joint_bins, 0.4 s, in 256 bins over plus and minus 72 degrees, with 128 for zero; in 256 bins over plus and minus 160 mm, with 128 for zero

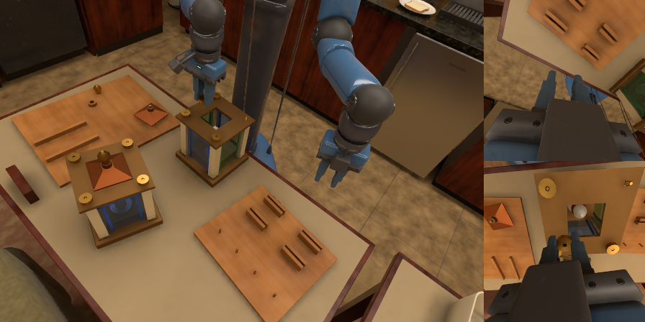R joints -34 8 102 0 -110 -134, 409 6 234, 0 0 -100, 21 98 0, 23. L joints 21 16 88 0 -104 -21, 502 379 220, 0 0 -100, 1 -100 0, 28. Torso joints 836. Base. Camera 992 280 765, -62 -14 -77, -37 92 13

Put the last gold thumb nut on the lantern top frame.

108 139 117 128 128 94 1 128 128 128 128 128 128 76 128 128 128 128
